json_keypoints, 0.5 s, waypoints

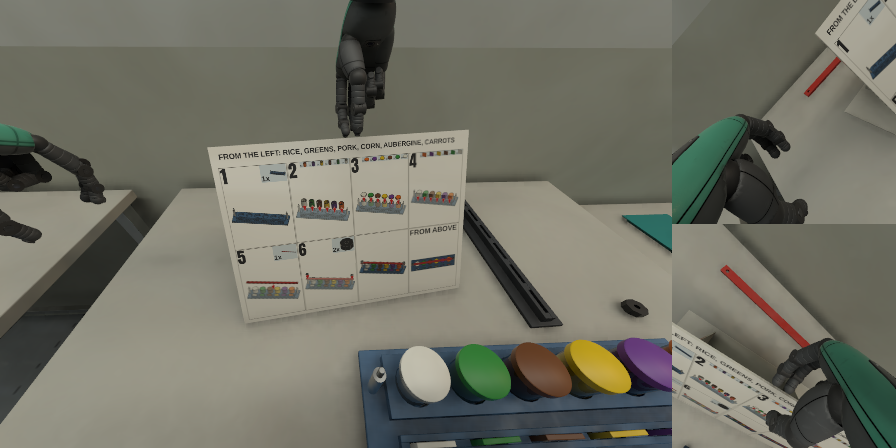R 504 -46 286, -50 -6 -87, 86 10 -50, 26, tips 15 26 124, 25 67 125, 6 68 124, -10 40 59, -22 40 53. L 382 329 229, -1 0 -100, -97 25 1, 57, tips 16 -13 124, 23 -84 125, 6 -85 125, -10 -40 65, -21 -39 59. Base. Head -2 34. Camera 159 -3 413, 72 -3 -69, -4 -100 1
{"right": {"points": [563.1, -38.7, 390.4, 483.7, -47.8, 298.0, 523.3, -43.4, 274.9], "thumb": [15.0, 26.4, 123.9], "index": [25.2, 67.2, 125.1], "middle": [6.1, 67.8, 124.4], "ring": [-9.6, 40.1, 59.4], "little": [-22.0, 40.1, 52.8]}, "left": {"points": [382.8, 328.6, 349.1, 344.6, 338.0, 229.4, 418.9, 319.1, 228.8], "thumb": [15.5, -12.8, 124.1], "index": [23.4, -84.3, 125.3], "middle": [6.1, -84.5, 125.1], "ring": [-9.8, -40.2, 65.0], "little": [-21.3, -39.1, 58.6]}, "base": [0.0, 0.0, 0.000], "head": [-0.040, 0.602]}

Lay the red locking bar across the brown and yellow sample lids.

{"right": {"points": [588.8, -145.6, 428.0, 510.1, -152.4, 330.0, 580.9, -146.6, 302.3], "thumb": [14.9, 10.8, 124.4], "index": [23.8, 82.2, 125.5], "middle": [6.2, 82.8, 125.6], "ring": [-9.6, 40.0, 63.7], "little": [-20.8, 39.5, 58.9]}, "left": {"points": [505.9, 294.6, 331.7, 466.4, 301.1, 211.8, 544.9, 288.3, 211.7], "thumb": [14.5, -9.8, 124.1], "index": [23.4, -84.8, 125.3], "middle": [7.1, -84.5, 125.1], "ring": [-9.8, -40.2, 66.0], "little": [-21.3, -39.1, 59.6]}, "base": [0.0, 0.2, 0.000], "head": [-0.038, 0.600]}
